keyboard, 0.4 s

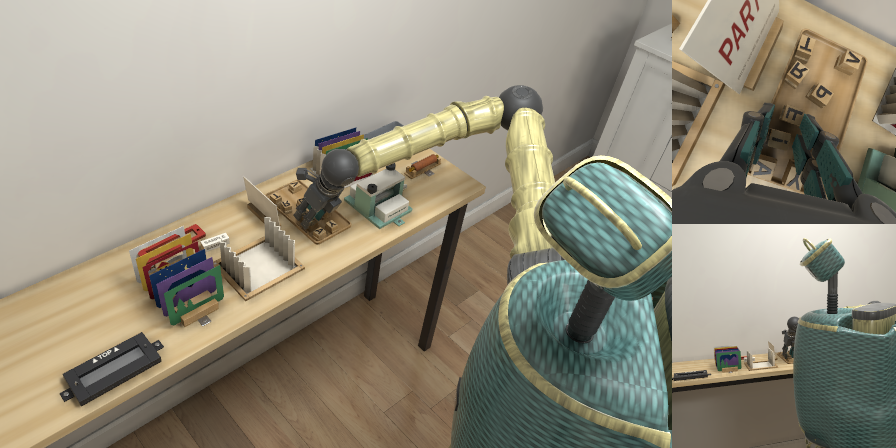R -5 1133 1263, -29 91 29, 69 -1 72, 37. Base. Camera 1179, 4 68 73, 100 -6 0

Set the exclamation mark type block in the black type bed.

> f3
